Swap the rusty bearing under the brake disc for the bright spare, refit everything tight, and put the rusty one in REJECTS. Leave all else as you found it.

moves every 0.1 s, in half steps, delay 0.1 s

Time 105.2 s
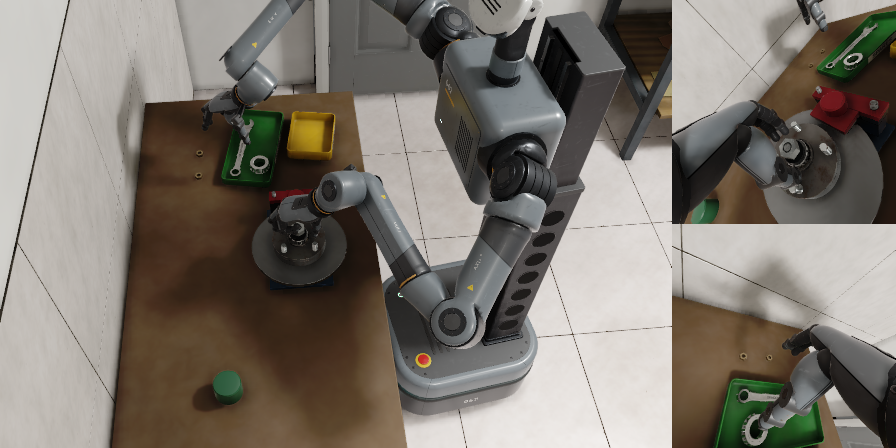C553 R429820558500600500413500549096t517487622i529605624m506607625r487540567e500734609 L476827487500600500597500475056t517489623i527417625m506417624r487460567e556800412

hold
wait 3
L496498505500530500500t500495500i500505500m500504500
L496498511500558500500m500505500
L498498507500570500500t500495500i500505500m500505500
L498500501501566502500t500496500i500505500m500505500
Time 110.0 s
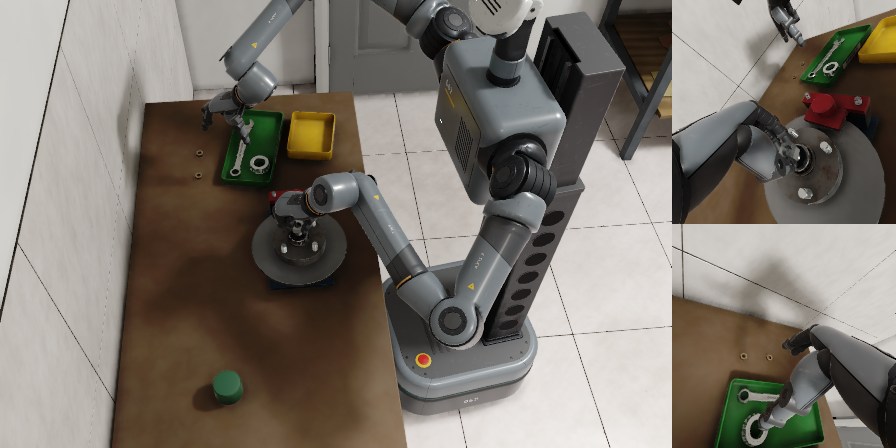C553 R429820557500600500413500549096t517487622i529605624m506607625r487540567e500734609 L475825489500600500589500454018t517474623i525437625m506441624r486457557e554796410

hold
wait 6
R519500483t500511502i500496501m500496500 L501476502500498500500
R542498463500498500500t500517502i499491501m500490500 L498456497500494500500
R567496439500496500500t500518501i499489500m500488500e494482479 L480456465500484500500e493474488
R584494418500496500500t500514500i499491499m500488500 L462468431500472500500
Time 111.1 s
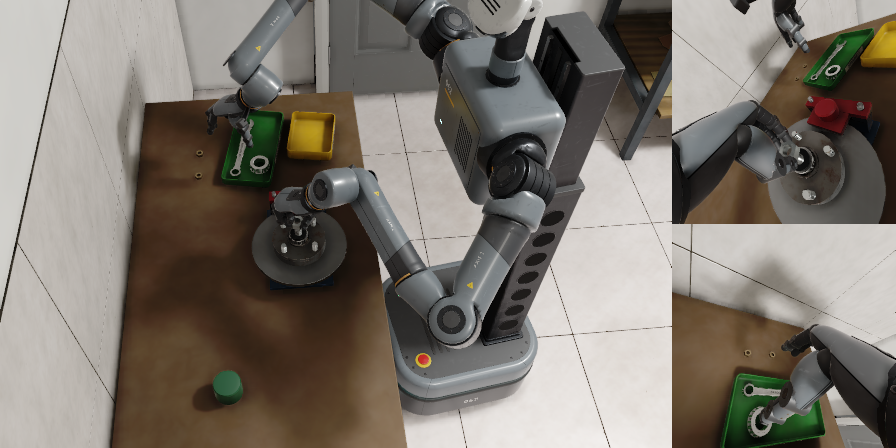C553 R433821554500600500413500549089t517496623i528600626m506603624r487540567e500734608 L474820489500600500590500456018t518473623i525436625m506441624r486457557e553795410

R594494408500496500500t500507500i499492499m500488500 L450494408500468500500
R594494408500496500500t500507500i499489500m500488500 L445524401502468499500
R595496410499496498500t500509500i500498500m500499500 L443546403500470500500
R592500412499494498500t501522498i500493500m500495499r500500498 L448558409498470501500
R585512420t500501500i500497500m500496500r500500499e477498424 L450566412498470501500
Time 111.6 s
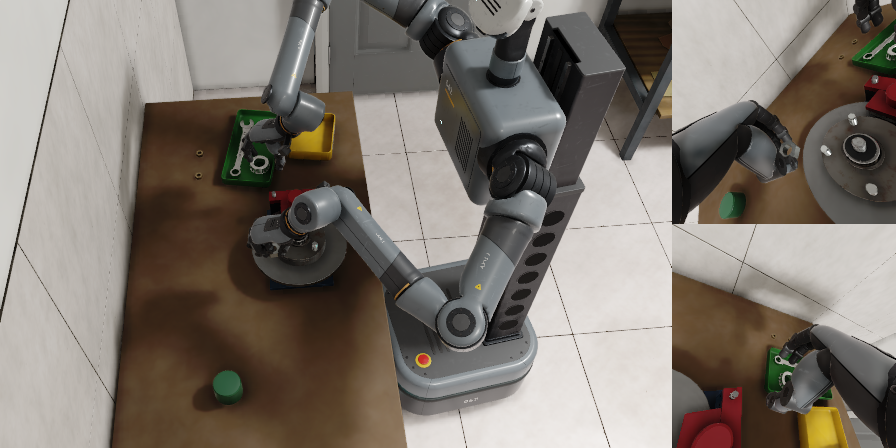C553 R457819530500600500411500545056t517512623i527585625m506586625r487540567e495730596 L461821466500600501598500482018t518473623i525436625m506441624r486457557e556792407

R573526431502496499500t500508499i499492500m500492499 L452570414498470501500
R542542460502496499500t499490501i500499500m500497501r500500501 L452572414500472500500t503469488i498520492m500509496
R515552486 L454574417500472500500
R501544502 L458570429498474501500
R500528503t500496500 L465566444498478501500
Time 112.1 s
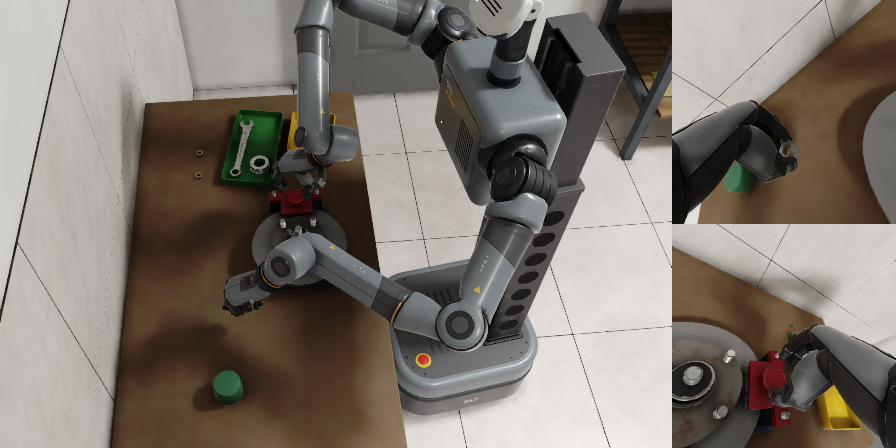C553 R473828516500600501409500542048t517516623i527580625m506581625r487540566e490733580 L448840441501600501600499510018t517473623i525436625m506441624r486457557e556797410

R500514500 L479558463498480501500
L491548482498484501500
L498536494498490501500e497510510
L498526501
L500512503
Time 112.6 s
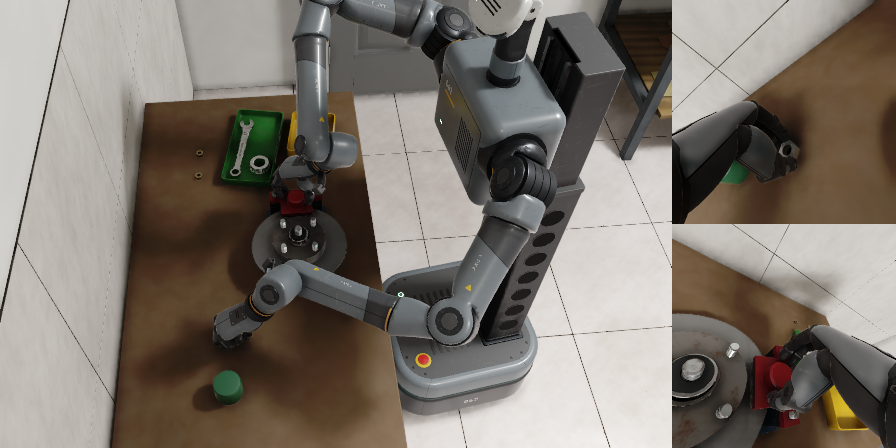C553 R472832516500600500409500542052t517512624i527581625m506581625r487540567e489735579 L442854432501600501597499526018t517473623i525436625m506441624r486457557e554802414

Li499518494
Li498520493
hold
Li498519493
hold
R497500500
hold
R497500500
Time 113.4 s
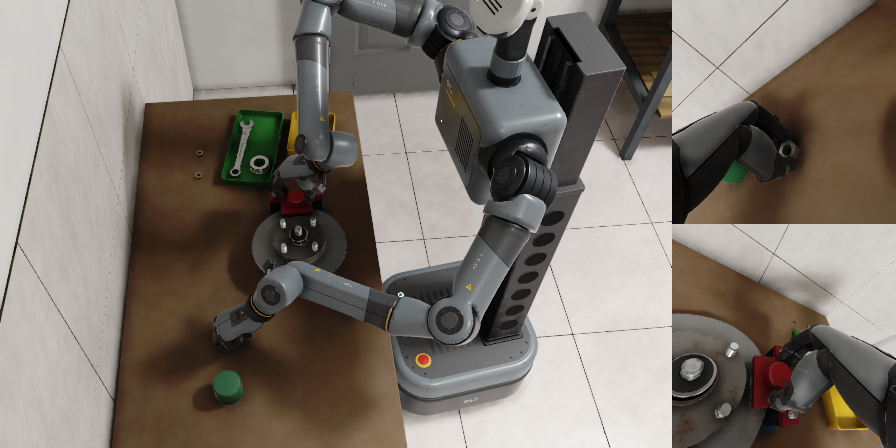C553 R473831516500600500409500542052t517512624i527581625m506581625r487540567e489735579 L442855432499600500596501527018t516473623i525436625m506441624r486457557e554802414

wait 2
R497504500t500506500i500495500m500494500 L501510502t503484496i499510497m500505498
L501508502t500499500i500501500m500501500
R499504498i500495500m500494500 Lt500501500i500499500m500499500
Rt500499500i500495500m500494500 L501506502t500501500i500498500m500498500
Ri500495500m500494500 Lt500501500i500497500m500497500
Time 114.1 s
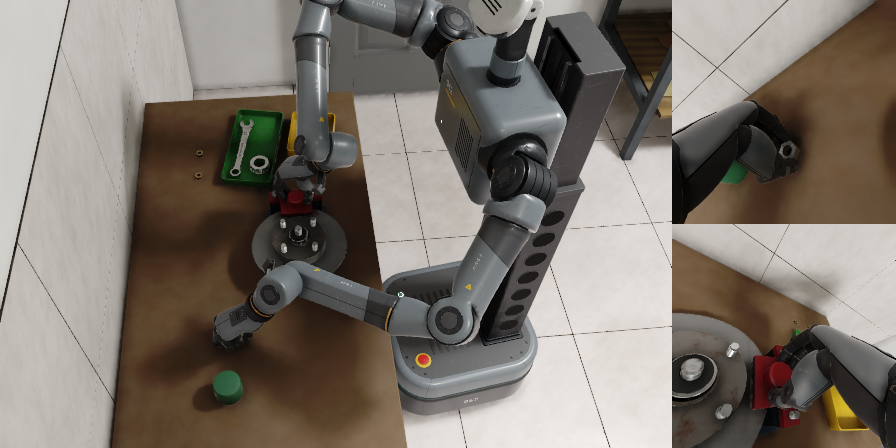C553 R472832516500600500409500542043t516516624i526576625m506575625r487540567e489736579 L442854432499600500596500527021t516475624i525435625m506440624r486457557e554802414

R498500501i500495500m500494500 L501500502t500502500i500497500m500497500
Ri500495500m500494500 L501480502t500508500i501491500m500488500r500501504
Ri500495500m500494500 L502456499500502500500t501513500i502484500m500483500r500501505
Ri499495500m500494500 L510430493500508500500t501515500i502483500m500481500r500501505
Rt501503500i500499500m500498499 L519416485500514500500i501489500m500487500r500501505
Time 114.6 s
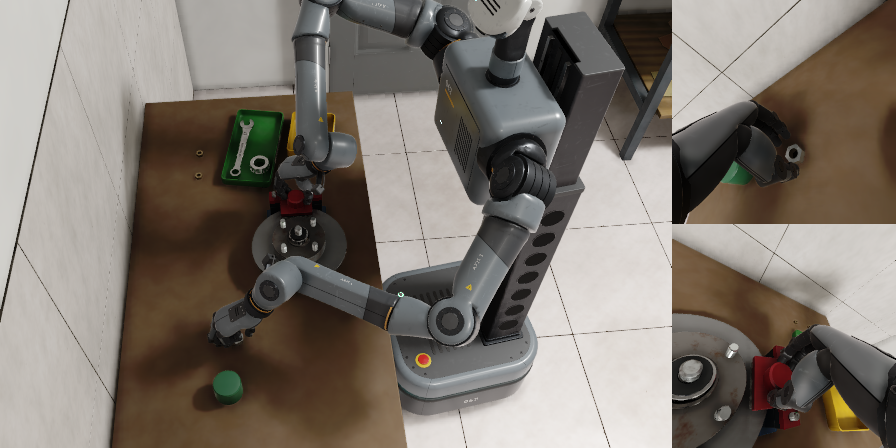C553 R472832516500600500409500542037t516514624i526569625m506567625r487540567e489736579 L443848432500600500597500525044t517484624i526423625m506425624r487458561e554800413

Rt502520497i499493498m500492496r500500499 L527408479500514500500t500505500r500501505
Rt503537490i499485495m500485492r500500497 L536410475500514500500r500501504
Rt505546483i498478492m500479489 L536418475500512500500e532452463
Rt505544484m500479490r500500497 L530430477500512497500
Rt505545483i498476491m500477489r500500497 L522448483500510497500
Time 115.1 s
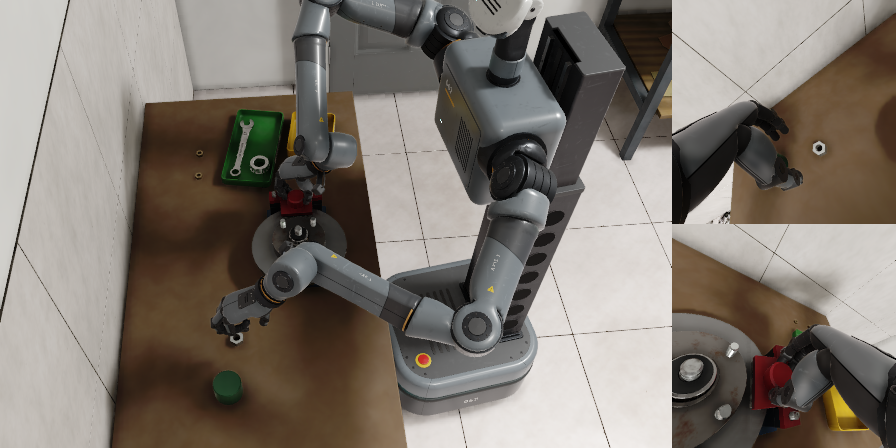C553 R472832516500600500409500542033t516518623i525568625m506566625r487540564e489736579 L451825426499600500599501513060t517492624i527415625m506416624r487459566e561789403

Rt505542485i498478492m500478490r500500497 L516466488
Rt504535489i498481494m500481492r500500497 L508484494500502500500
Rt504537489r500500497
Rt504533491i499483495m500483493
Rr500501497
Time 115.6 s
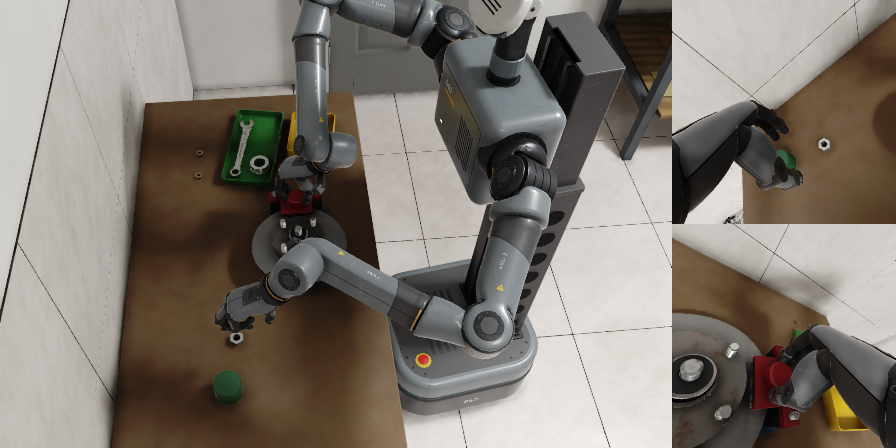C553 R472832516500600500409500542033t516518623i525568625m506566625r487540559e489736579 L454819424500600500600500509060t517492624i527415625m506416624r487459566e564785400

hold
hold
Rr500501499
R502498499 L503500500
hold
hold
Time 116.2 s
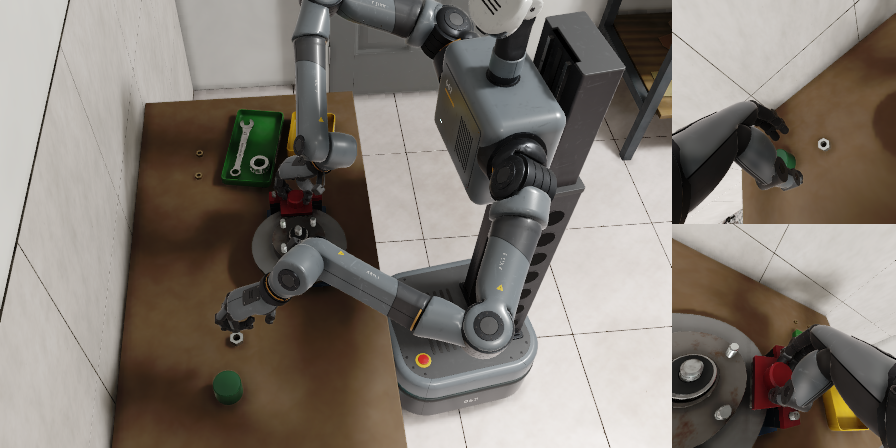C553 R472832516500600500409500542033t516518624i525568625m506566625r487542557e489736579 L454819424500600500600500509060t517492624i527415625m506416624r487459566e564785400

hold
R502496499 Lt500505500i501494500m500494500
R502492499 Lt500509500i501491500m500490500
R502488499t504535489i498481494m500482492r500501500
R502480499t504539487i498479493m500479491
R502462499t505543484i498477492m500477489
R502442499t505545483i498476492 L502498503
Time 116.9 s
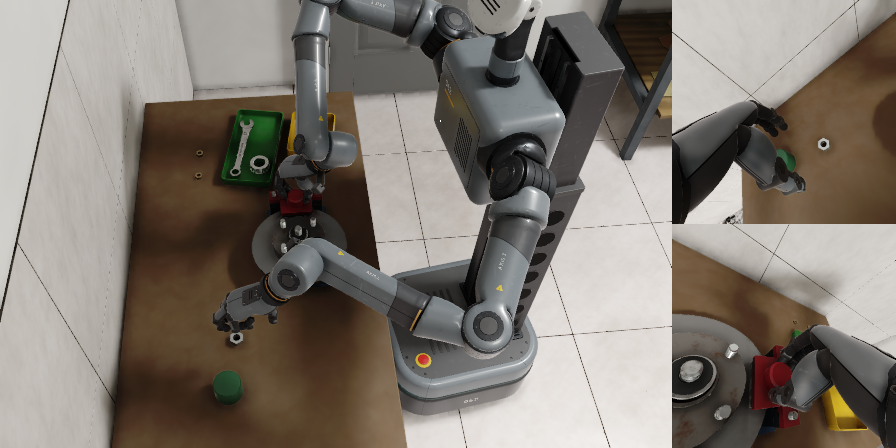C553 R472831516500600500409500542033t516518624i525568625m506566625r486543556e489735579 L454819424500600500600500509077t517500624i528407625m506406624r487459566e564785400

R500428500i498476491 L507496522
R494426502 L513496550
R460440508 L521496580
R421464512 L525494605
R394498516 L523494616
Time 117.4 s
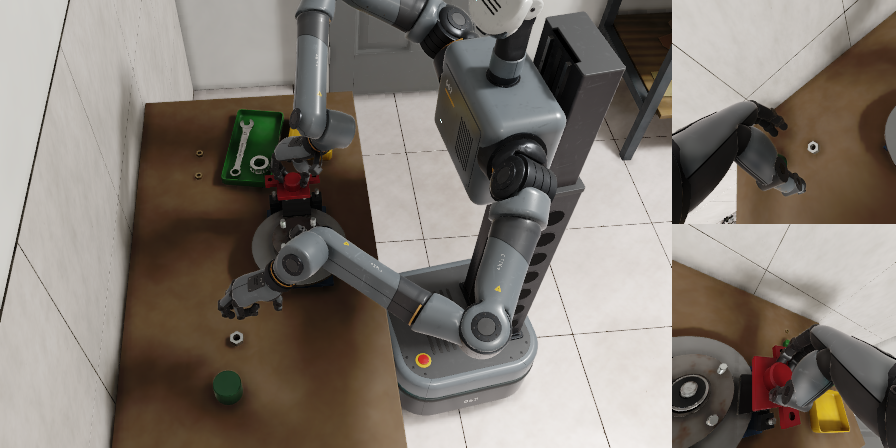C553 R469815516500600500409500542032t515518624i525568625m506566625r486543556e493728585 L456818434500600500600500509078t517501624i528406625m506406624r487459566e563786401

R382522517 L524496620
R381534516 L526494619
R384536516 L528494619e453518534
R387544516 L530494621e448516537
R391554515 L530494621
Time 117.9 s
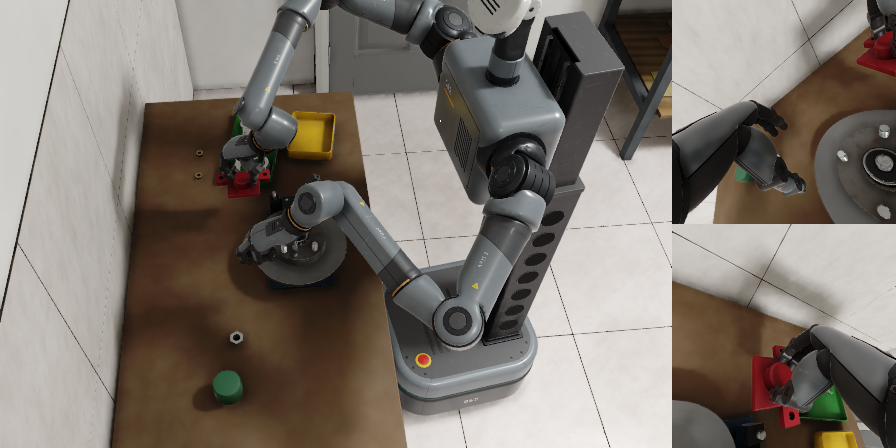C553 R438821521501600501409501542032t515518624i525568625m506566625r486543556e490735585 L463817466500600500600500509078t517501624i528406625m506406624r487459566e553793409

R394562516 L527496621
R399562512 L526500619
R410562511 L528502619
R426560509t507545482 L528508612
R451554505 L523532583e473514551
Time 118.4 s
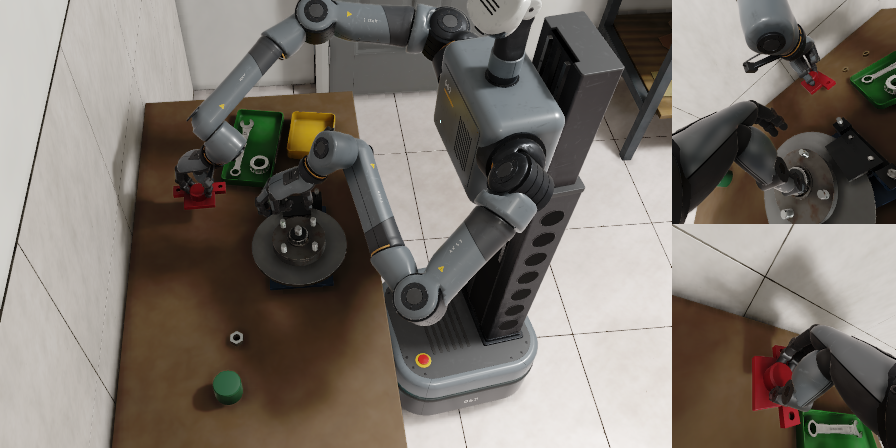C553 R410838525501600500409501542032t515518624i525568625m506566625r486543556e485753576 L470817499500600499600500510078t517501624i528406625m506406624r487459566e537798426

R474544502 L515558549e497516525
R490532497 L509568521e512522506
R499520496 L506568505e519522498
R502506496 L504560499e518518494
L502550499
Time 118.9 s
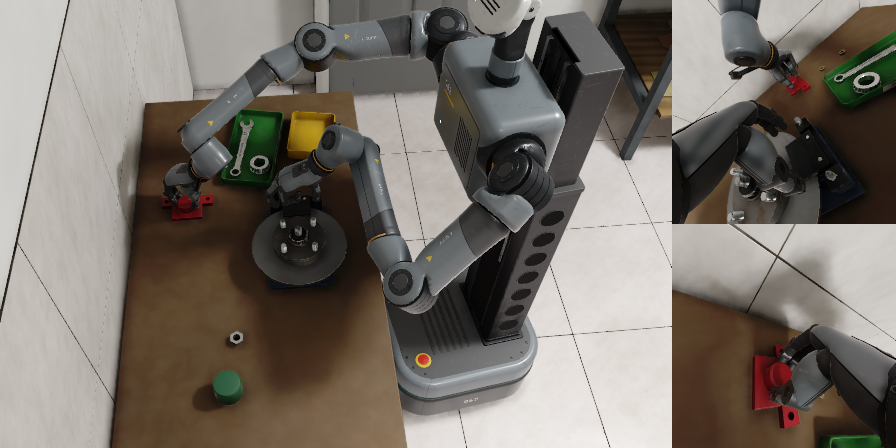C553 R402850526500600500409500542032t516518623i525568625m506566625r486543556e486764568 L473831512500600499600500509078t517501624i528406625m506406624r487459566e535802433

L500536500
L500526500
hold
L502502499
L502502499m500500501
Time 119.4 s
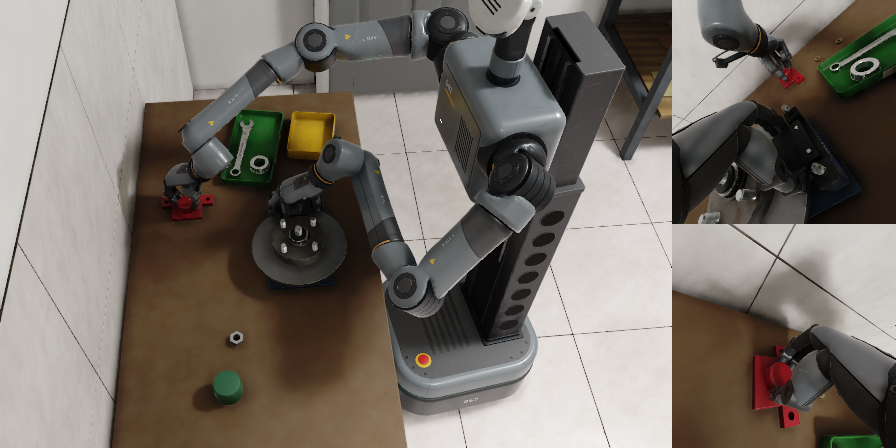C553 R402850526500600500409500542032t516518623i525568625m506566625r486543556e486764568 L473840512500600500600500509078t517501624i528406625m506406624r487459566e538805433

hold
R500506500t505534490i498482494m500482492 Lt500497500i500502500m500504501
R500504500t502512498i499494499m500493498 L499500498t500495500i500505500m500505500
Rt500499500i500501500m500501500 L499498498
R499502498t500499500i500501500m500501500 Lt500495500i500505500m500505500
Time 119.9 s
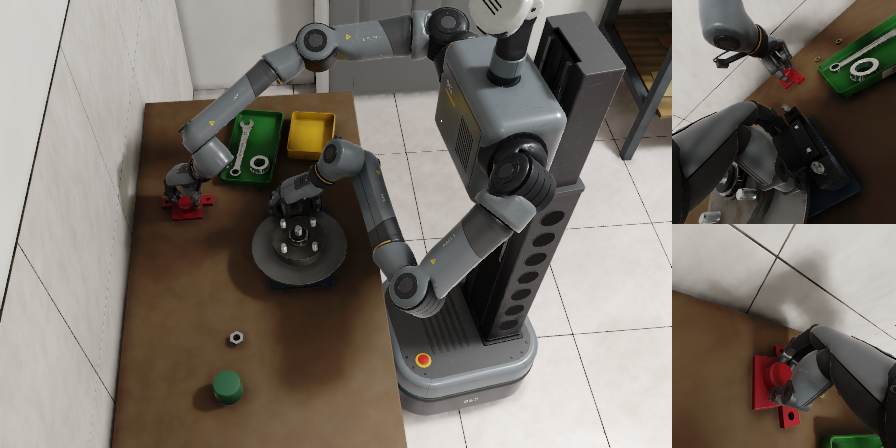C553 R402850526500600500409500542034t516517623i526569625m506566625r486543556e486765568 L473840512500600500600500509072t517498624i528409625m506408624r487459566e538805433

R502500499t500499500i500502500m500502500 Lt500495500i500505500m500505500
R502498499t500499500i500502500m500502500 Lt500495500i500501500m500505500
R500492500t500497500i500505500m500507500r500499502 Lt500501500i500499500m500505500
R500472500t501494500i501510500m500513499r500499505 Lt500484499i499508500m500507499r500500499
R502450503t501496500m500513499r500497507 Lt502466495i499517499m500515497r500500497
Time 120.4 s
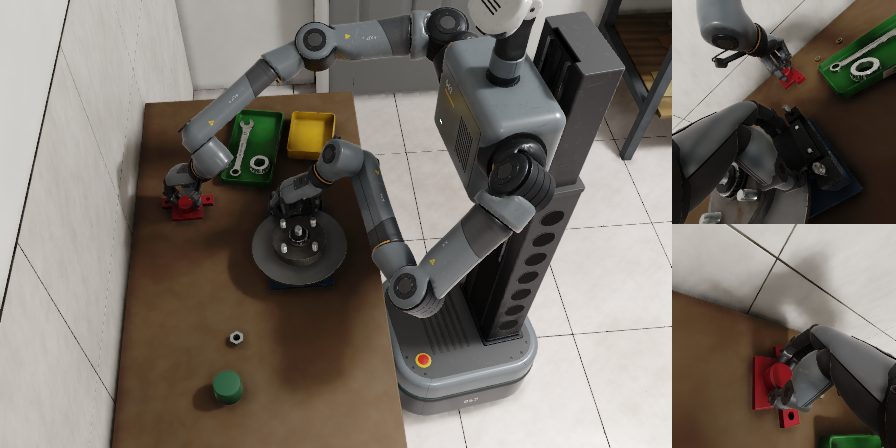C553 R402849525500600500409500542042t516514624i526574625m506572626r487542557e485764568 L473840512500600500600500509066t517495624i527412625m506413625r487459566e538805433

R517434522500502500500t501499500m500507499r500498507 Lt503452488i498524497m500521495
R534430544500504500500r500499505 Lt504454489m500522495r500500497
R549436564500506500500m500499500r500500503 Lt504453487i498525496m500524494r500500497
R560448572499506498500t500501500e523430586
R564454577500506497500r500500501e531438587 Lt505453487r500500497
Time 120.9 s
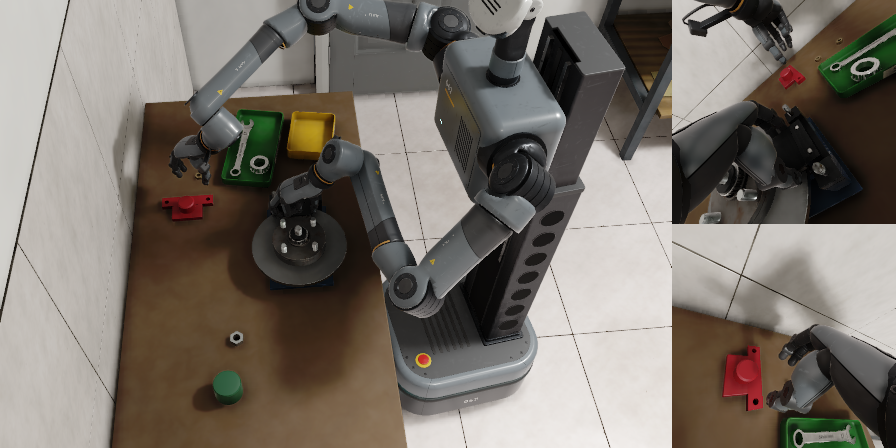C553 R410833535499600500411500545053t517512623i527581625m506581625r487540566e486750583 L473840512500600500600500510061t516491624i527414625m506414624r487459562e538805433

R564456577502506499500e537452585
R562460574502506499500e542458578 Lr500499497
R555466566
R540474550500504497500
R526482533 Lt506453487i498525497r500499498
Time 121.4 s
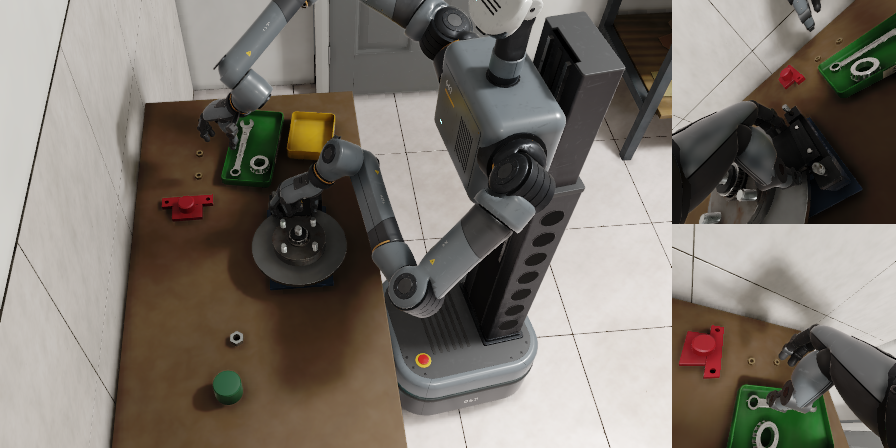C553 R426822554499600500413500549052t517512623i527581625m506581625r487540566e497736605 L473840512500600500600500509061t516491624i527414624m506414624r487459558e538805433

R512492516
hold
hold
hold
Rt500505500i500495500m500495500 L500496500
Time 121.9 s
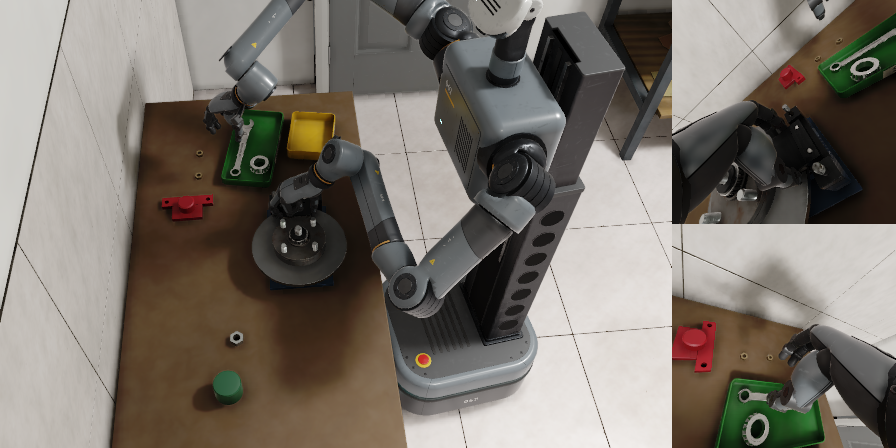C553 R429821557500600500413500549052t517512623i527581625m506581625r487540566e500735609 L473840512500600500600500509061t516491624i527414625m506414624r486458556e538805433

L500492500
Rt500505500i500495500m500495500 L500490500
Rt500504500 L500488500
Rt501515497i499492498m500493498r500500498 L501486502
Rt500501500i500498500m500499500r500500501 L503482500
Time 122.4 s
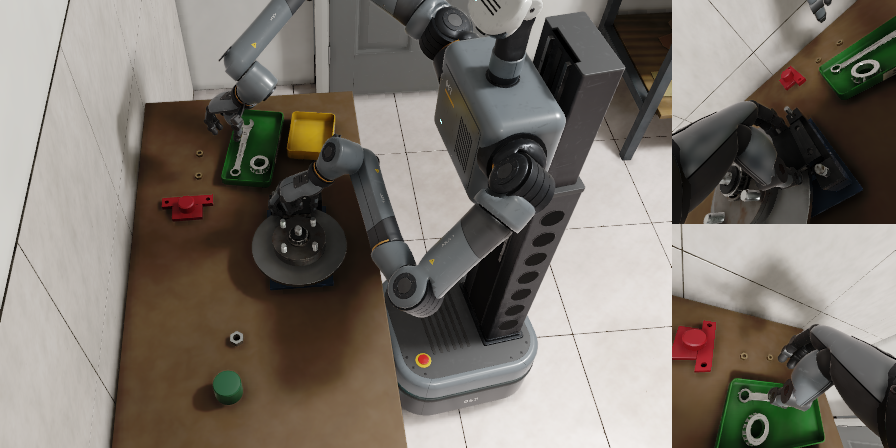C553 R428821557500600500413500549041t517518624i526576625m506575625r487540566e500735609 L473838512500600500600500509061t516491624i527414625m506414624r486458556e537805433

Ri500501500m500501500r500500501 L502466499
R504498499500502500500r500500501 L499448498
R517496492494510499500 L500434500e483478501
R534492482489522499500 L502428499501498502500e480474500
R557488469480536497500 L503430485500488500500
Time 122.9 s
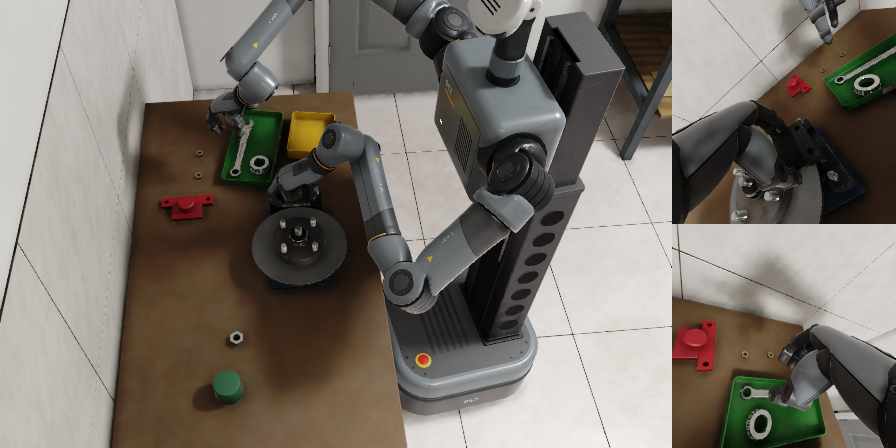C553 R431820556501600497416502554040t517519624i526575625m506575624r487540567e500734609 L473826512500600500600500510061t516491624i527414625m506414624r486458556e535802433

R578486458474550495500 L508440464500474500500
R592484450470558493500 L518462428500466500500
R600484443467564493500 L527484394500464500500
R606486441467566493500 L529498377500462500500e560508437
R608488440467568493500 L529504377500460500500e564506439
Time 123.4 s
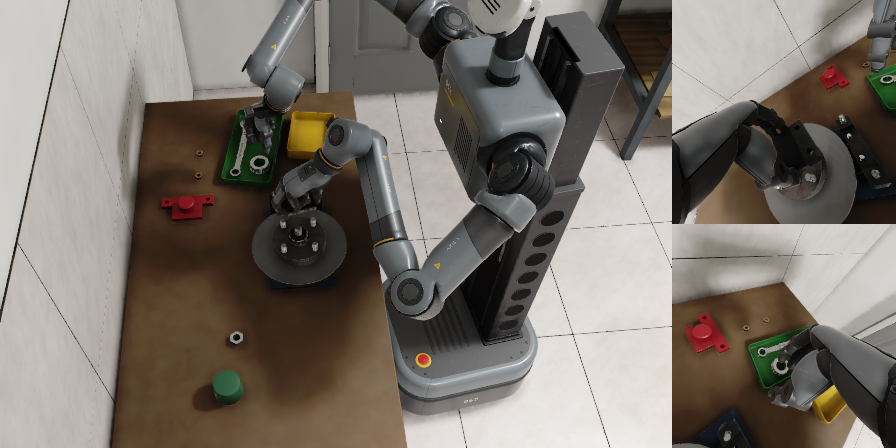C553 R454816543497595470453525585040t517519624i526575625m506575624r487540567e501733610 L478815494500600500594500535061t516491624i527414625m506414624r486458556e538801428

R608492440464568492500 L529510377499462498500e571506441
R607496443464566492500e498498494 L530518381499462498500e574504446
R607496443466564491500e494496489 L528536385499456498500e577506456
R603498441467560493500e491498484 L526554392499454498500e574510468
R600506443467560493500 L525566398499456498500e575508473
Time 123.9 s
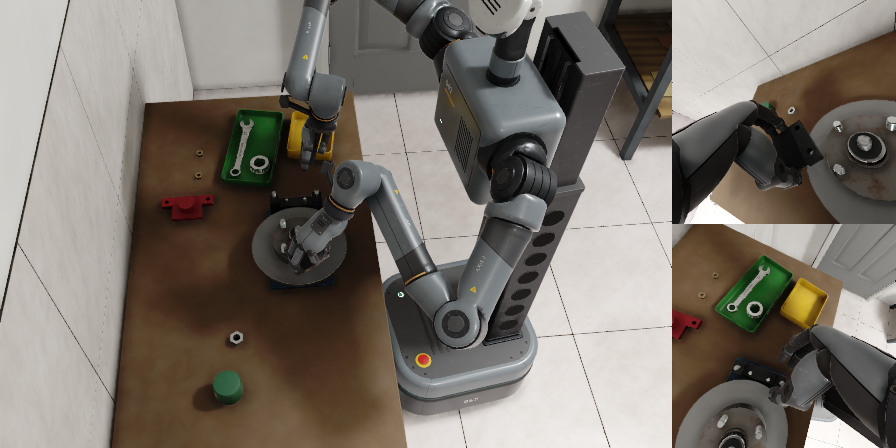C553 R482814526476583449509554583040t517518624i526575625m506575624r487540567e501732609 L485822461500600501573499568061t516491624i527414625m506414624r486458556e557802413

R591520448467560493500 L525570401498462501500t507453487m500524495r500499500e575502476
R563544464472550493500 L525570401498464501500e571500478
R535568483478538494500 L525572401499462498500e563500484
R514580495488520497500 L520570411499464498500e550502492
R504582499 L518568428498468501500e537506499
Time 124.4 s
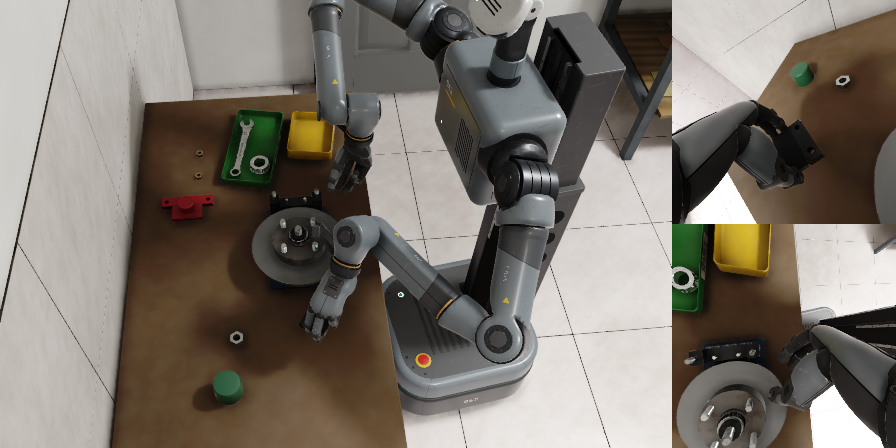C553 R498825516455571446544570555040t517518624i526575625m506575624r487540567e495736602 L492841434501600501544499590061t519492624i527414625m506414624r486457556e577803407

R500564500 L513558455498474501500e519512505
R501542502500500500500 L506544478498478501500e504516512
R501522502 L502532493e499512511
L502522499500496500500t503453487e499506506
L501512502
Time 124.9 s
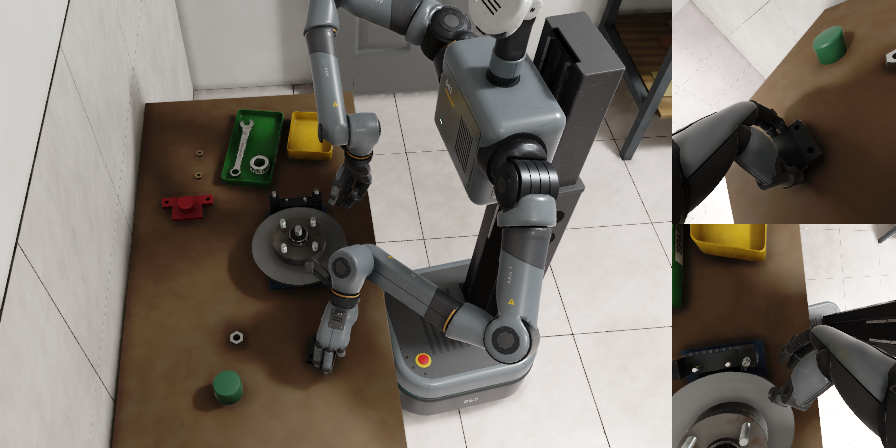C553 R498838516455571446545571554040t517518624i526575625m506575624r487540567e491744597 L494855425500600500526500597061t519492624i527414625m506414624r486457556e582806408

hold
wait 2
Lt502475497i499513499m500512498
L501504502t501500500i500501500m500501500
L501502502t500501500i500499500m500499500
Lt500501500i500498500m500498500
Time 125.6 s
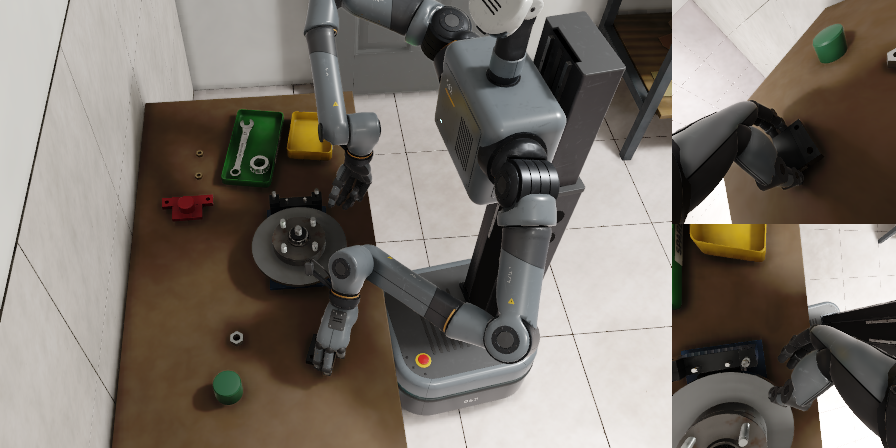C553 R498838516455571446545571554040t517518624i526575625m506575624r487540567e491744597 L494855425500600500525500597063t518493624i527413625m506414624r486457556e582807408

L500500500t500501500i500498500m500498500
L500494500t500501500i500497500m500497500
L500474500t500509499i501492500m500491500r500502504
L500452500t499508499i501492500m500491500r500503506
L498438501505504496500t499505500i500495500m500494500r500503507
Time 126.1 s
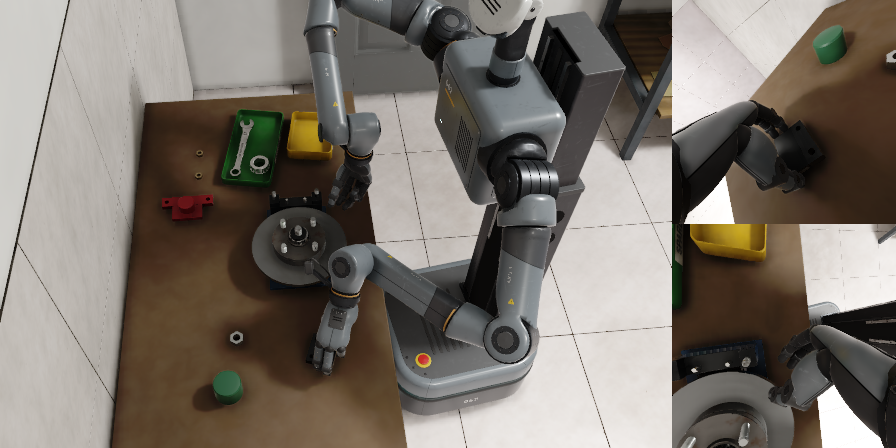C553 R498838516455571446545571555040t517518624i526575625m506575624r487540567e491744597 L494853425500600500525500597072t518497624i528408625m506409624r486457557e582806408

L491432504511506494500t499500500i500501500m500500501r500501506
L464432525521512489500m500502500r500500504e452488499
L436438549532520483500t500498500r500500503e415468497
L417448566537522479500i500501500e394444493
L408460573538522481500r500500501e388428498
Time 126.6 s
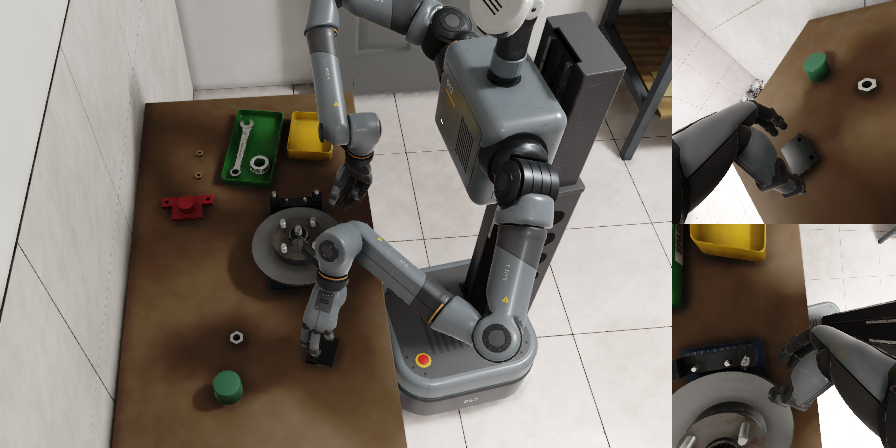C553 R498838516455571446545571555040t517518624i526575625m506575624r487540567e491744597 L487835431509598516534482592079t517501623i528405625m506405624r487460566e571801407

L406472577538522481500e390428511
L403480577538522481500e391448535
L403494577538520481500e398476561
L409510575536520485500
L436532554532518486500
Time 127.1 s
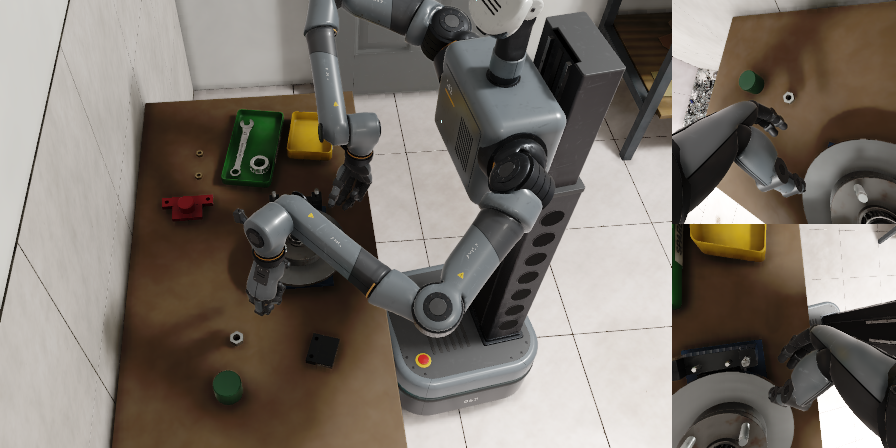C553 R498838516455571446545571555040t517518624i526575625m506575624r487540567e491744597 L462828453533583544544445571079t517501623i528406625m506405624r487460567e541787414

L466548528526514488500
L486550508514506495500
L497540500
L502524499501500502500
hold
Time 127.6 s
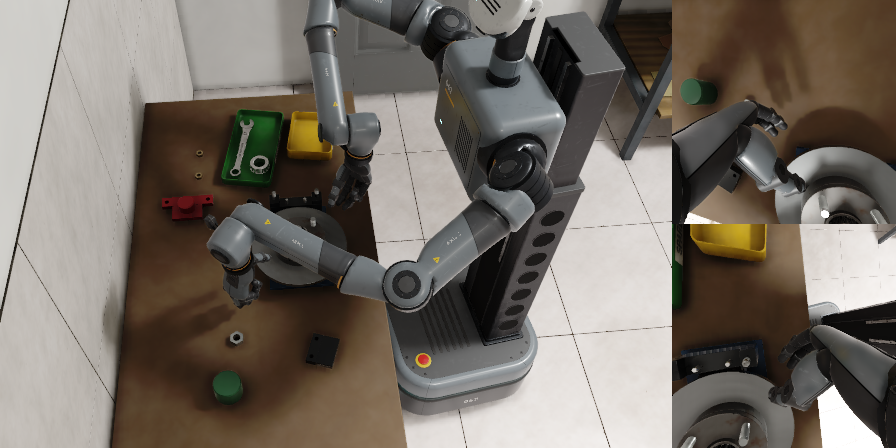C553 R498838516455571446545571555040t517518624i526575625m506575624r487540567e491744597 L453837461545570554545429554079t517501623i528406625m506405624r487460567e531789425

hold
hold
R502522499t500504500i500497500m500498500 L501508502t500495500i500503500m500503500
R498542494t500506500i500495500m500495500 L502514503t500493500i500505500m500505500
R488532481i500495500 L501518502t500493500i500505500m500505500
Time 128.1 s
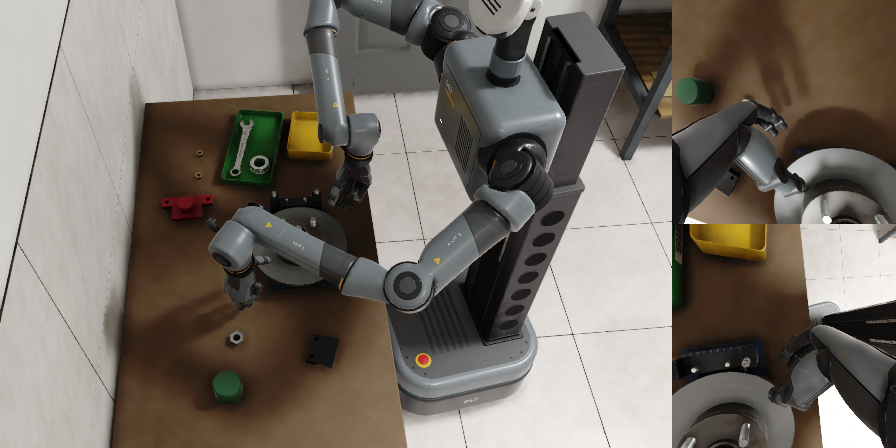C553 R498840516455571446545571555039t517519624i526575625m506575624r487540567e491745597 L453839461545570555545429554077t517500623i528406625m506406624r487460567e532790425

R477512470t500505500i500495500m500495500 L498518501t500493500i499505500m500505500
R472502466t500504500i500495500m500495500 L500520500t500494500i499505500m500505500
R472498466t500504500i500495500m500495500 L504518502t500494500i500505500m500505500
R481498475t500504500i500495500m500495500 L514510515t500495500i500505500m500505500
R489500486t500504500i499495500m500495500 L525502529t500496500i500505500m500505500
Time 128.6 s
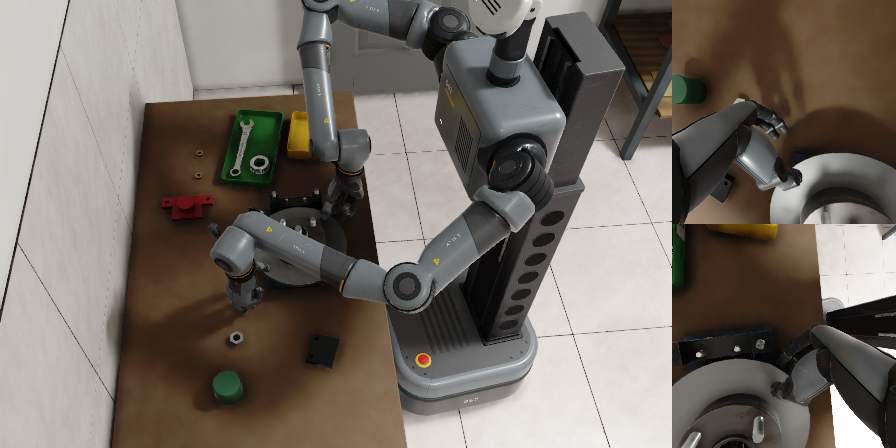C553 R492844508455571446545571555024t517527624i525567625m506567624r487540567e488749590 L453844462545570555545429554059t517490623i527415625m506414624r487460567e532792426

Rt500504500i500499500m500495500 L530498535t500496500i500505500m500505500
R499498498t500499500m500495500 L528498534t500496500i500505500m500505500
Rt500507498i499494498m500497498 L521500524i500505500m500505500
Rt502523491i499484495m500490494r500500497 L513500513t500497500i500505500m500505500
Rt505537483i498477492m500483491 L505500506t500497500i500505500m500505500
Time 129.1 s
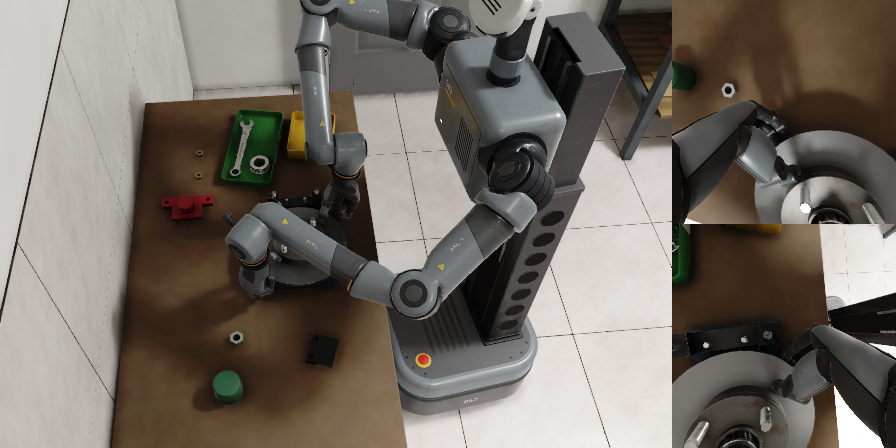C553 R491844507455571446545571554018t517529624i525566625m506563625r487540567e488750589 L460844469545571555545429554047t517484623i526421625m506421624r487460567e536795424

Rt506538480i498476491m500480490r500500497 Lt499497500i500505500m500505500
Rr500500497 L501500502i500505500m500505500
Rr500500497 Lt500498500i500505500m500505500
Rr500500497 Lt500497500i500505500m500505500
Rm500481489r500500497 Li500505500m500505500
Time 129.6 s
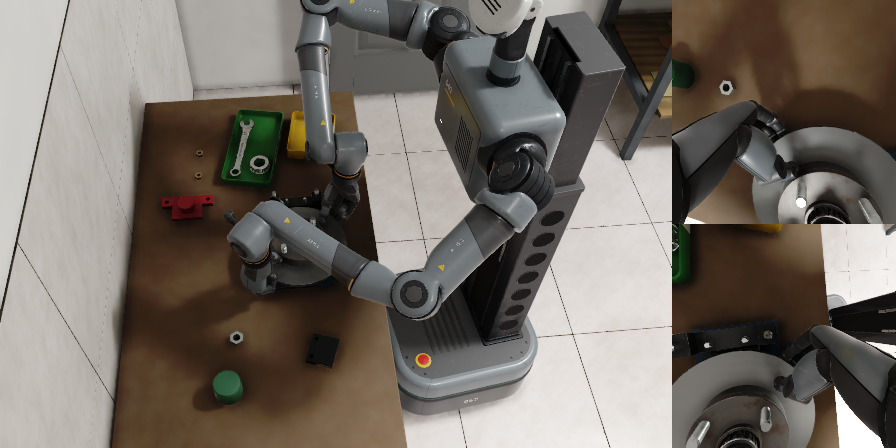C553 R491844507454570445545572553010t516535622i525562624m506561624r487540562e488750589 L461844471545570555545429554033t517479623i526430625m506429624r487460567e536795424

Lt500497500i500505500m500505500
Rt506535482i498478491r500501497 Lt500497500i500505500m500505500
Lt500497500i500505500m500505500
Lt500497500i500500499m500505500
Rr500501499 Lt500497500i500499499m500505500
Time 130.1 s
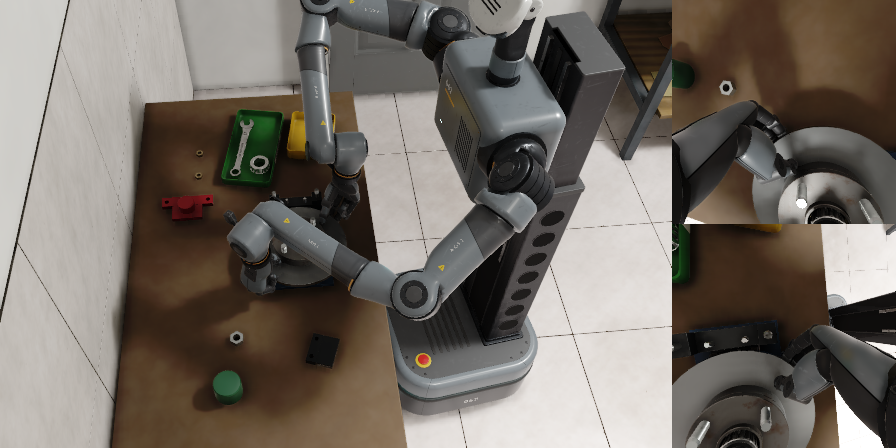C553 R491844507454569445544572553009t516536622i525562624m506561624r487541558e488750589 L461844470545570555545429554022t517475623i525436625m506437624r487460567e536795424

Lt500496501i500499500m500502500
Li500499501m500499500
Lt500496500i500499500
Lt501491497i500504498m500507497r500500499
Lt502475491i499513496m500516493r500500497
Lt505463481i498520492m500523488
Lt505462480i498519493m500522488r500500497
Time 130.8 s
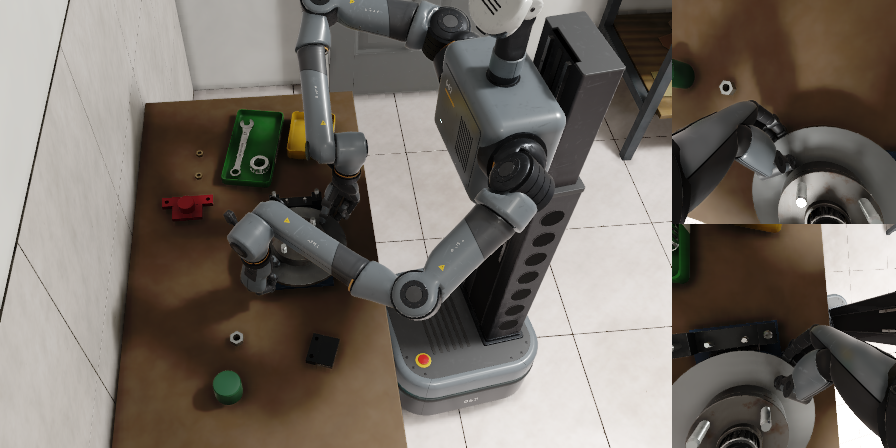C553 R491844507454569445544572553009t516536622i525562624m506561624r487542557e488750589 L461844471545570555545429554014t517468623i525436624m506439625r487460566e536795424

Lt506462480i499518493m500522488r500500497
Lr500500497
R500492500 L499494498r500500497
R500480500 L499482498497500502500t506464481m500523487r500500497
R502464499 L499466498
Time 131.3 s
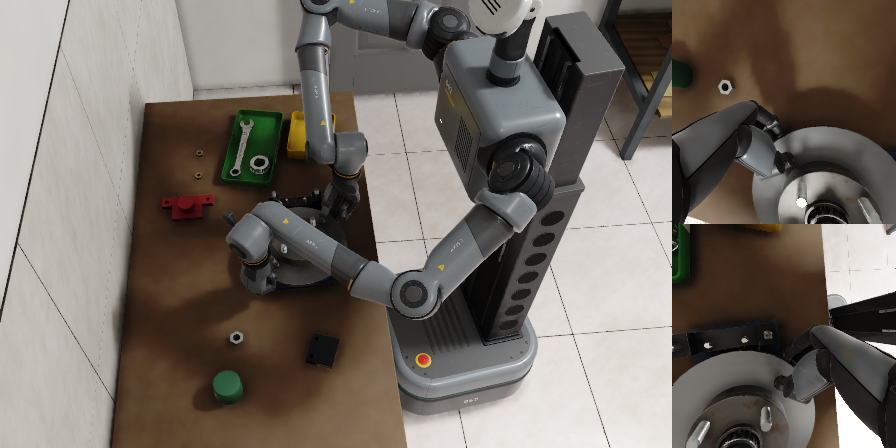C553 R490844507454569445545572553009t516536622i525562624m506561624r487542557e488750589 L461844471546569555544428553010t517465622i525438623m506440625r487460561e536795425

R504448499t507532483i498476490m500478487r500501499 L500446500t506468483i498521492m500525485r500499498
R506430501t506531482i498476491m500479489 L502426499t506468482i498521492m500524486r500499498
R508410504e515452519 L500406497
R507404502e515452516 L498400494e487452483
R507406502e515460516 L499402496t506470484r500499499e485436474
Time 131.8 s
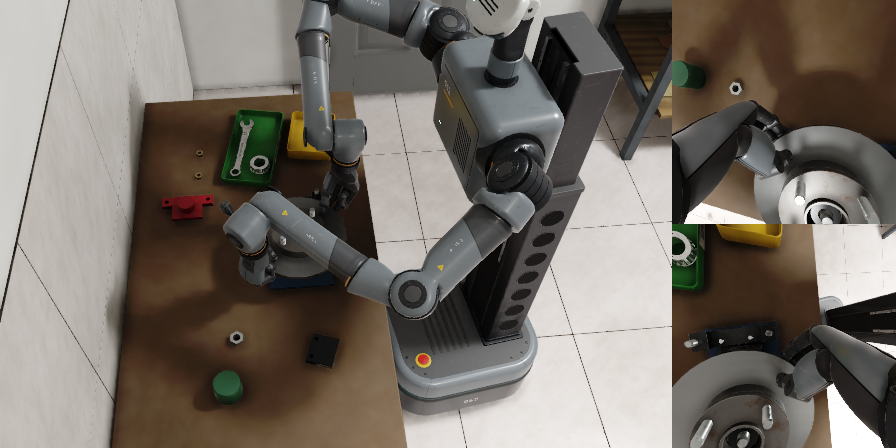C553 R490834507454570445545572554007t516541620i525565625m506564625r486543556e490743593 L461835471547569556544427553008t516461620i525435624m506438626r487459558e535792423

R509422488503496498500e508472497 L509418476495494504500e501434459
R510436464503488498500e498478471 L519428445495488504500e525442448
R517454439503486498500e486486443 L528448418495486504500e543448437
R520472424503488498500e483496422 L531468403496488505500e551462441
R521484419503490498500e483502415 L532480397496490505500e554476449
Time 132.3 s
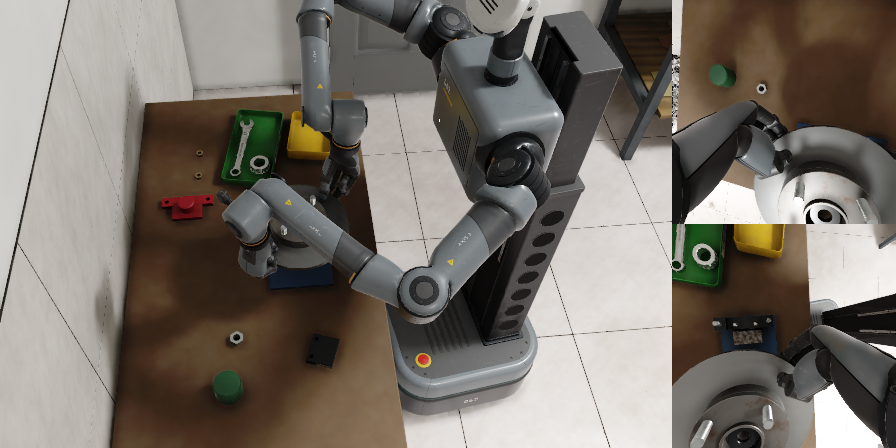C553 R491814499458570442541572556006t515542620i525565625m506565626r486543556e491736590 L464815461543569559540427556007t515460620i525435624m506437627r487458557e538777412

R522490420503490498500e488506411 L532484400495490504500e557480456
R522490423503488500500e493508412 L531484403495488504500e556480462
R520490424503488500500e498508416 L533484404495488504500e556480467
R520490424503488498500e502510418 L534486403494488505500e553480470
R522494423503488498500e506514420 L536490402492488503500e553482474
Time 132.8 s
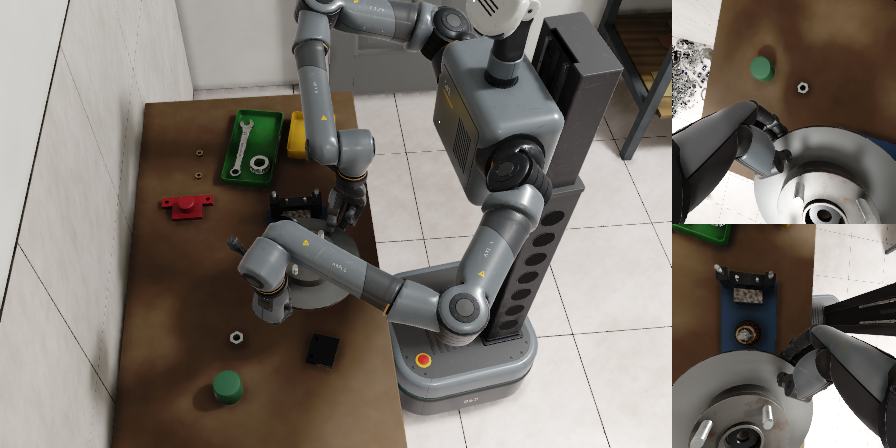C553 R495814475464570438535572561006t515542620i525565625m506565626r486543556e488738568 L471815435536568563534427559007t515460620i525435624m506437627r487458557e553773401

R518506425502488499500e510520421 L535502405494488502500e550486480
R515518431502486499500e511526426 L535514410495486504500e548488481
R511532446502486499500e511534436 L532528423494486502500e543498487
R508542461503486500500e511536449 L528538441492486503500e534502492
R504552479504486499500e508540461 L522548460492488503500e526510495
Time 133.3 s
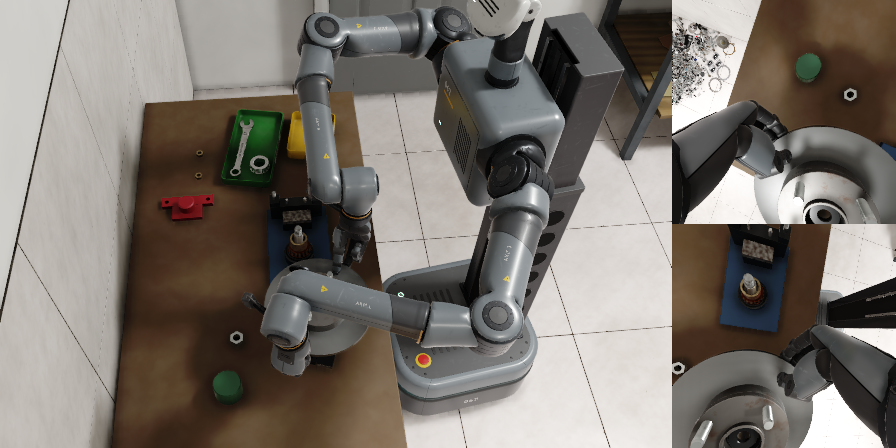C553 R498820454472570434527572564006t515542620i525565625m506565626r486543556e490744549 L480821411529568567527427563007t515460620i525435624m506437627r487458557e566771396

R501556492502488499500e507540472 L519552473494488502500e522520499
R500560500502490499500e505540481 L517556482494488502500e516524501
R498562507504490499500e505542484 L513556490492490503500e514520502
R499554511504492499500e504536489 L510550497492492503500e511514501
R501542514503494500500e504528492 L510538500494494502500e507516502
